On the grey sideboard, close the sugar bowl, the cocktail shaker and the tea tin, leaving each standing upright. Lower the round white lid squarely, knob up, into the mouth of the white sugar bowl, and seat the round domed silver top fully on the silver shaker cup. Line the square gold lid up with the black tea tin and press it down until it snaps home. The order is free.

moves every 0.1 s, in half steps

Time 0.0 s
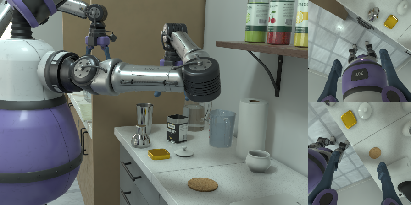C512 R517558554500600500590500456100e531530480 L445542607500600500590500456100e367471616

hold
R497516511500508500500
R492544532500518500500
R489566546500526500500
R486576555500532500500e515482538
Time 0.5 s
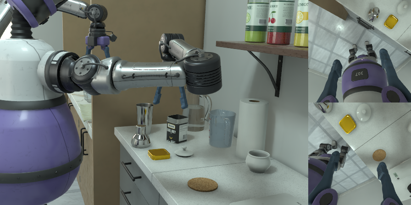C512 R516569562500600499582500443100e532526484 L445542607500600500590500456100e367471616

R485580559500534500500e516480554
R485586562503536500500e514480564
R485584562503534500500e514488567
R485582559503534500500
R485582559501534499500
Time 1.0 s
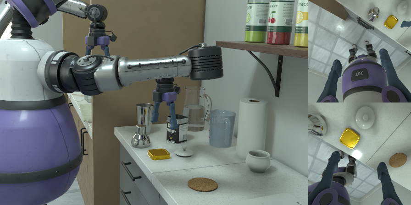C512 R512589576500600499562500421100e536522502 L445542607500600500590500456100e367471615

R486580558501534499500
R488578554503532500500
R489572544503528500500e502526559
R491560531503524500500
R494548520503520500500
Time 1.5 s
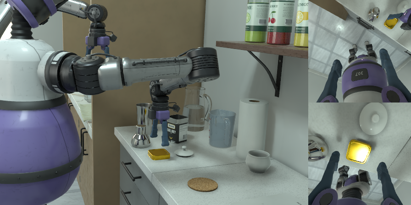C512 R508611589500600500536500407100e537525520 L446542607500600500590500456100e367471615

R498532510500512500500
R500514503500504500500
R500502500
hold
hold
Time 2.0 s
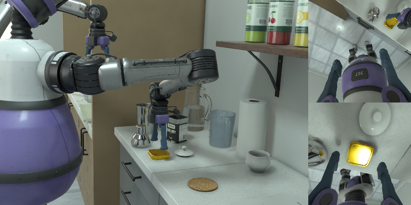C512 R508614590500600500532500405100e537527523 L445542607500600500590500456100e367471615

R500514500
R500538500
R500550500500502500500
R501546501
R500528500
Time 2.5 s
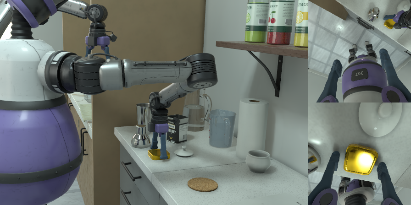C512 R508623590500600500532500405100e537531526 L446542607500600500590500456100e367471616

hold
hold
R500500500500500500460
R500500500500500500460
R500500500500500500460
hold
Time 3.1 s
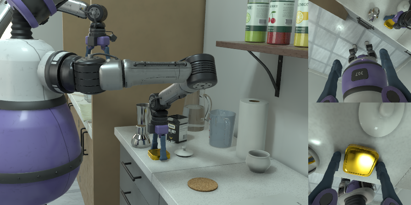C512 R508624590500600500532500405083e537531526 L445542607500600500590500456100e367471616

R500500500500500500460
R500500500500500500490
R500500500500500500490
R501478504500500500490
R505446511503498500500
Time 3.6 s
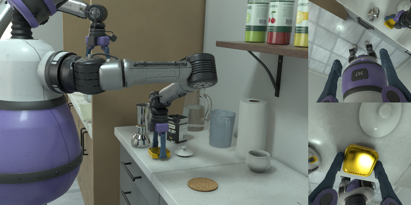C512 R508621591500600500532500405080e537530526 L446542607500600500590500456100e367471616

R511422526503492500500e499466493
R519412540503486500500
R524412554504484499500
R527420563506482497500
R531432573506482497500
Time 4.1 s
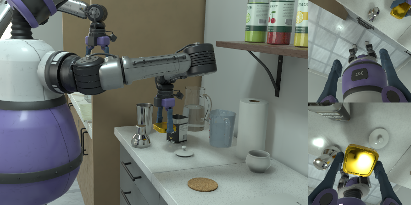C512 R514598605501600505545504411080e536522527 L445542607500600500590500456100e367471615

R535444583506482497500
R539460590506482497500e483486558
R542474593506482497500e479490565
R541484591507482499500
R538494583506484497500
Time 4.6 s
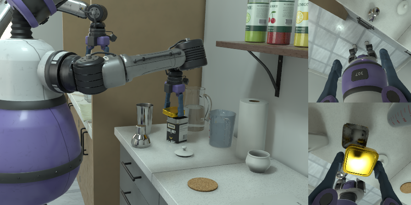C512 R525589629500600509560507420080e530520544 L445542607500600500590500456100e367471616

R531500567506488497500
R523500553506492497500
R515502533504494499500
R507502513
hold
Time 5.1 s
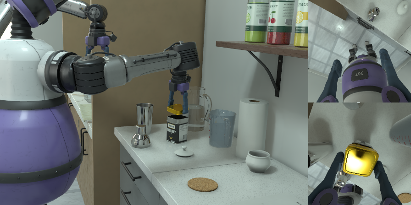C512 R529589639501599512565509424080e526523553 L445542607500600500590500456100e367471616

hold
R500518500
R500532500
R501530499
R500520500
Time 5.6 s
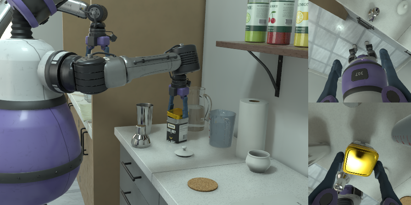C512 R530594639501599512565509424080e526525554 L446542607500600500590500456100e367471616

R500510503
R500504506
R500502506
R500502506497500500500
R501504504494500500500
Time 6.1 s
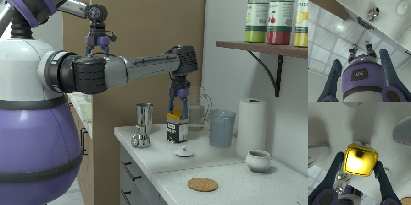C512 R530596640501599512565508424080e525526555 L445542607500600500590500456100e367471616

R501508501490500501500
R500512500487500501500
R499510499487500501500
R500508497490500501500
R500508497494500500500
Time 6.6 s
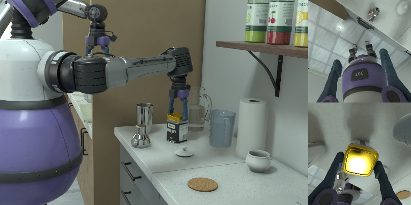C512 R530598640499600501564501424080e522528561 L445542607500600500590500456100e367471616

R499506499497500500500
hold
hold
R500510500
R500518500
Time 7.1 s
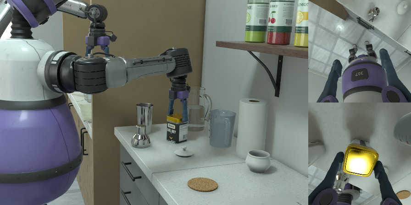C512 R530599640500600500564500424080e521529562 L445542607500600500590500456100e367471616

R500522500
R500530500
R501534499
R500536497
R500538497
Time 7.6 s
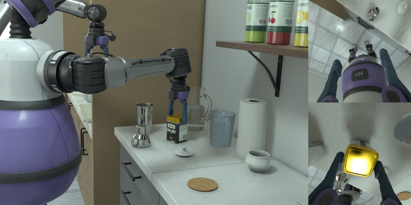C512 R530600640500600501564501423081e521529562 L445542607500600500590500456100e367471616

hold
hold
hold
R500518500497500500500
R500504500500500500517
R500500500
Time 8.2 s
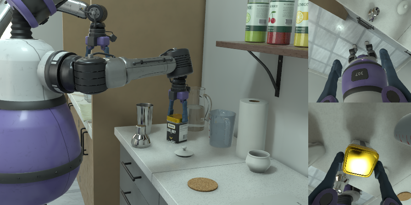C512 R530600640500600502564501424081e522529561 L446542607500600500590500456100e367471616

hold
R500500500
hold
hold
R499496499
R489474494e503476494
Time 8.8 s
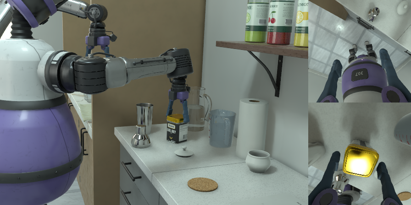C512 R529600640500600501564501423098e522529561 L446542607500600500590500456100e367471616

R473454487500498497500
R447460476501496496500
R426478466504492496500
R416490464504490496500
R414496463504492496475
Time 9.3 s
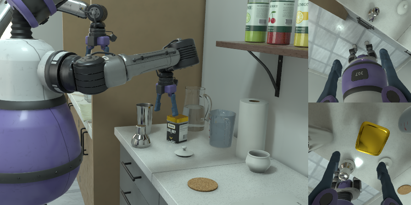C512 R516592634503600504568501426098e525520554 L445542607500600500590500456100e367471616

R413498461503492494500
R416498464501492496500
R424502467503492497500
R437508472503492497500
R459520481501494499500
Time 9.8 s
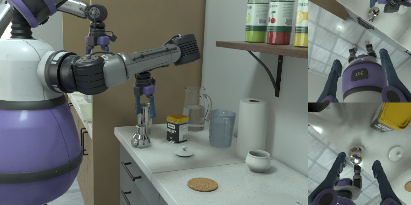C512 R492592623508599508574500432073e526516552 L445542607500600500590500456100e367471616

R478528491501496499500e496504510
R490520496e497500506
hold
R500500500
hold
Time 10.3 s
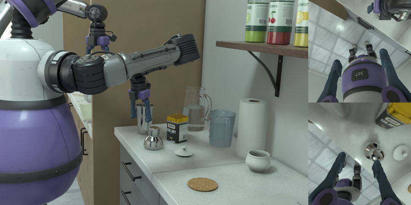C512 R489596622509599509575499434073e525517553 L445542607500600500590500456100e367471616

R504502499
R523506489
R544512480499500501500
R557520476
R557528476
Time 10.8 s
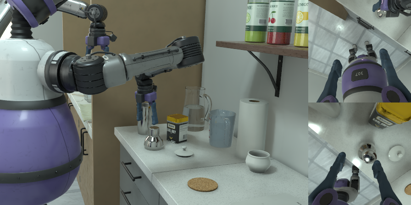C512 R496598619508599509575500434073e529519547 L445542607500600500590500456100e367471616

R537540484
R513548493
R503544500500500500500
R499534501
R500518500
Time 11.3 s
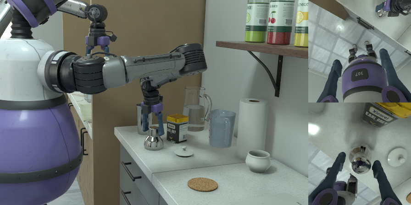C512 R503609616508599508575500434073e531524545 L445542607500600500590500456100e367471616

hold
R500500500
hold
R500500500500500500460
R500500500500500500460
R500500500500500500460
R500500500500500500460
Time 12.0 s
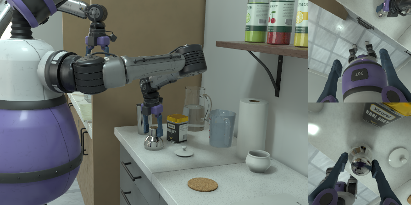C512 R503610616508599509575500434049e531525545 L445542607500600500590500456100e367471616

R500500500500500500460
R500500500500500500490
R499494501500500500490
R500468506500500500490e497480500
R498440513e496466499
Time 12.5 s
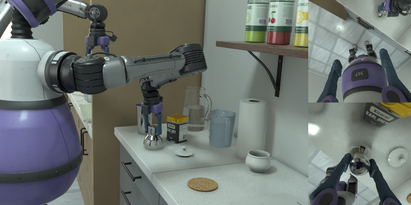C512 R503607617508599509575500434045e530523545 L446542607500600500590500456100e367471616

R494422523501500499500
R492414532503500500500
R492414541503500500500
R491418548504500499500
R488424556504500499500
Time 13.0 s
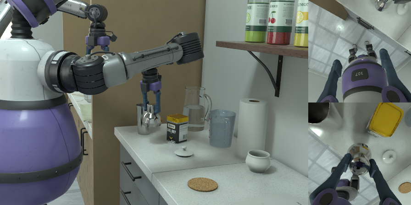C512 R501585626508599511575501434045e527514548 L446542607500600500590500456100e367471616

R486430563504500499500
R486442572e461476552
R484454579504500499500e455480557
R483466586504500499500
R481476587504500499500
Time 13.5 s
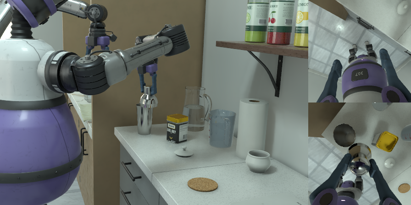C512 R496570647509599514575503434045e516509563 L445542607500600500590500456100e367471616

R483488580504500499500
R486496572504500499500
R490500556504500499500
R492500541504500499500
R495500521
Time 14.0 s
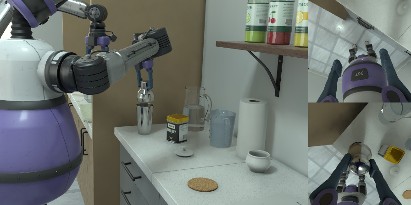C512 R492568665509598516575504434045e502512577 L445542607500600500590500456100e367471616

R498500507
hold
hold
R501518499
R500532497
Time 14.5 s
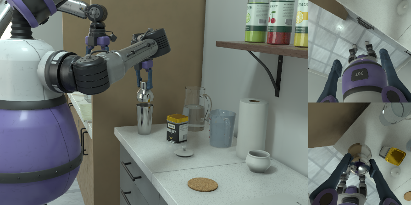C512 R492570665510598517575504434045e502513577 L445542607500600500590500456100e367471616

R500530497
R501518499
R500510497
R499504496
hold
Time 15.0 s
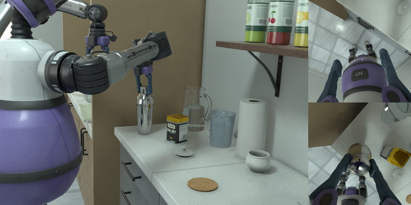C512 R492575665510598517575504434045e503515577 L445542607500600500590500456100e367471616

R501500499499500501500
R501504501493500501500
R500506506489500503500
R498508507491500503500
R500510506494500503500
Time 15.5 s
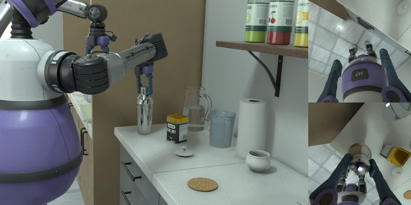C512 R492576666508599511575501434045e499517580 L445542607500600500590500456100e367471616

R501508501496500501500
R501506501
hold
hold
R500514500
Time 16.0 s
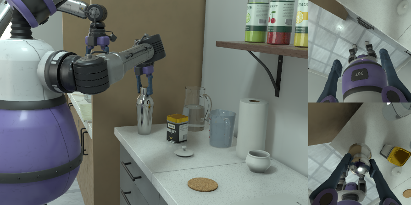C512 R492576666507599509575501434045e498518581 L445542607500600500590500456100e367471616

R501522501
R501526501
R501526501
R501528499
R501530499
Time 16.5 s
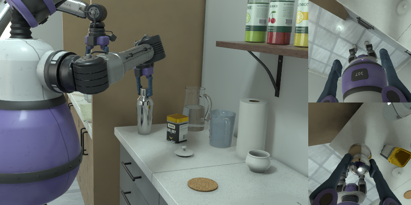C512 R492577666508599510575501433045e498519581 L445542607500600500590500456100e367471616

hold
hold
R501534499
R501536499
R501538499
hold
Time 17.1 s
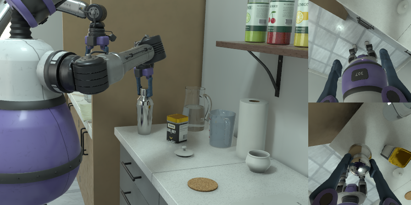C512 R492578666508599511574501433045e499519581 L445542607500600500590500456100e367471616

R501536499
hold
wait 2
R501538499
R501542499
R501544499
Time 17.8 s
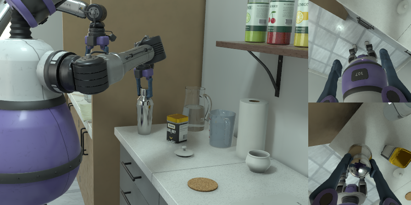C512 R492579666508599511574501433045e499520581 L445542607500600500590500456100e367471616

R501542499
R500544500
R500546500
hold
hold
R501524499499500501500
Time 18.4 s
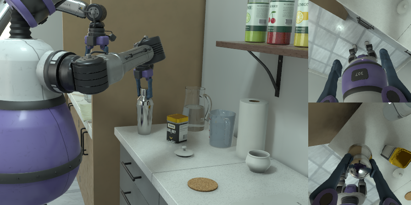C512 R492580666509599510574500433045e498520582 L445542607500600500590500456100e367471616

R501506499500500500517
R501500499
hold
R500500500
R500496500
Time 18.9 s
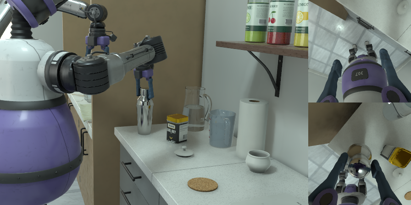C512 R493580666509599510574500433062e499520581 L445542607500600500590500456100e367471616

R500466500
R501432499
R506410489
R513410473499500501481
R529440450497500503500e539458457
